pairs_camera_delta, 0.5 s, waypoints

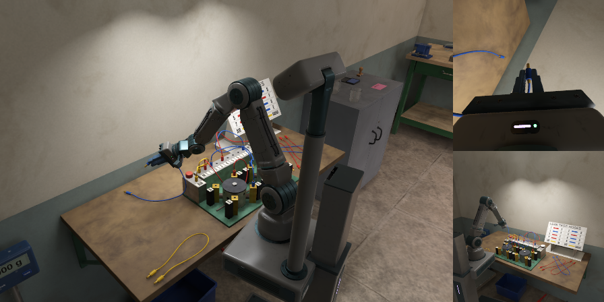R -320 48 1576, -88 35 33, -47 -61 -63, 12. Base. Camera 1094, 1 -86 -52

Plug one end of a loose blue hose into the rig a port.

position x=+101 y=+12 z=-9 rotation rx=+28.9 ry=-17.7 rz=-21.7 grip=-12 | base forward=+0 left=+0 turn_left=+0.0
